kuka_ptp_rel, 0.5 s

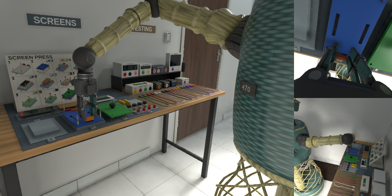R joints 126 55 33 114 -81 -58 102, 655 -359 49, 1 0 -100, -82 -58 -1, 35. Torso joints 621. Base. Camera 487 412 349, -10 -95 -29, -99 10 3

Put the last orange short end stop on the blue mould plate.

PTP_REL {A1 -0.34, A2 -0.05, A3 -0.14, A4 -0.17, A5 -0.21, A6 0.36, A7 -0.04}
GRIP(24.0)
